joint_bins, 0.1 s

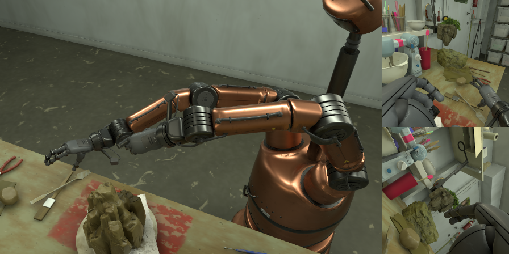R joints 5 66 3 42 -35 -14 6, 841 -198 990, 76 3 -65, 64 13 76, 81, tips 13 -11 103, 20 89 104, 5 90 105, -8 34 56. L joints -25 30 -9 72 11 29 33, 623 -27 1178, 15 -75 -65, -98 -20 1, 26, tips 14 -13 90, 13 -66 91, 5 -37 62, -8 -34 55. Torso joints 23. Camera 709 615 1790, -27 -69 -67, -93 37 -1

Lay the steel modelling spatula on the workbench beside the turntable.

143 120 150 144 94 133 144 255 128 128 128 128 128 128 128 128 128 128 128 128 128 128 128 128 128 128 128 82 128 128 128 128 128 128 128 128 128 128 128 128 128
